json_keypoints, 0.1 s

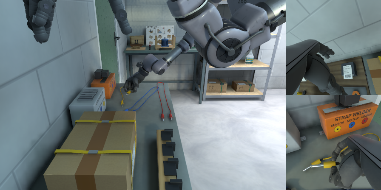R 322 -559 47, 41 41 -82, 44 -87 -22, 1, tips 13 34 108, 22 56 109, 5 45 63, -12 43 56, -28 40 51. L 603 156 474, 0 0 -100, -100 0 0, 96, tips 15 12 123, 26 -105 124, 5 -106 125, -16 -106 122, -40 -102 103. Base. Camera 640 465 498, -34 -85 -40, -93 38 -2
{"right": {"points": [273.1, -607.6, 145.1, 317.3, -549.5, 49.3, 326.6, -568.1, 44.7], "thumb": [12.6, 34.0, 108.2], "index": [21.7, 55.8, 108.7], "middle": [5.0, 44.8, 62.6], "ring": [-11.8, 42.8, 55.5], "little": [-27.7, 40.0, 50.6]}, "left": {"points": [602.9, 155.8, 593.7, 544.9, 155.7, 473.7, 660.9, 155.6, 473.7], "thumb": [15.0, 12.0, 123.1], "index": [25.9, -105.4, 124.4], "middle": [5.0, -106.2, 125.3], "ring": [-16.1, -106.4, 121.7], "little": [-39.7, -102.0, 103.2]}, "base": [0.0, 0.0, 0.000]}

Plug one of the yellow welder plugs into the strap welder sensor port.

{"right": {"points": [265.5, -611.9, 149.4, 317.0, -560.7, 53.3, 322.6, -579.2, 48.5], "thumb": [16.6, 46.0, 102.2], "index": [20.7, 45.8, 102.7], "middle": [5.0, 44.6, 62.7], "ring": [-11.6, 43.0, 55.6], "little": [-27.4, 39.7, 51.0]}, "left": {"points": [602.9, 155.6, 593.7, 545.0, 155.6, 473.6, 661.0, 155.5, 473.7]}, "base": [0.0, -0.1, 0.000]}
